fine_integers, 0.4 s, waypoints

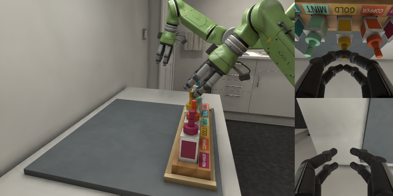R 590 -396 207, 23 -9 -97, 3 100 -8, 27, tips 19 -22 147, 18 22 146, -18 22 146, -18 -21 146. L 420 35 190, 62 -1 -78, 2 100 0, 0, tips 18 7 146, 18 -7 145, -18 -8 145, -18 7 145. Base. Camera 403 652 355, 23 -92 -31, -97 -25 2
59001,-39610,20708,261,29071,-1253,2728,1874,-2172,14659,1842,2157,14638,-1842,2183,14632,-1842,-2150,14634,42034,3534,19000,226,24687,-12,0,1830,726,14567,1842,-667,14529,-1842,-769,14488,-1842,683,14498,0,0,0

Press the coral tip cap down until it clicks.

58976,-39622,20720,262,29070,-1248,2771,1878,-2156,14655,1842,2144,14632,-1842,2121,14653,-1842,-2115,14657,41974,3540,19093,-57,24624,45,2112,1835,2077,14591,1842,-2090,14643,-1842,-2002,14596,-1842,2017,14606,5,-2,-2
